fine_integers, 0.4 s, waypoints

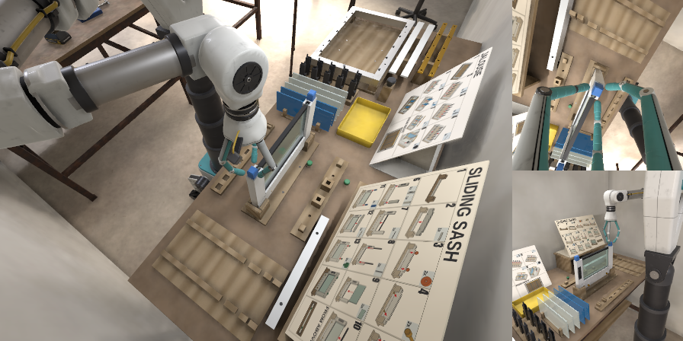R 414 -290 1076, 0 0 -100, -99 17 0, 36, tips 0 -25 199, 21 12 199, -21 12 199. Base. Camera 610 -532 1590, -31 40 -86, 86 51 -7
41360,-28978,107597,-20260,24004,73,3645,0,-2483,19887,2110,1234,19944,-2134,1225,19920,0,0,0

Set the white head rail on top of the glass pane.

44020,-30393,110011,-14915,27838,535,5054,0,-3157,19982,2764,1545,19940,-2745,1620,19917,-13,-14,0
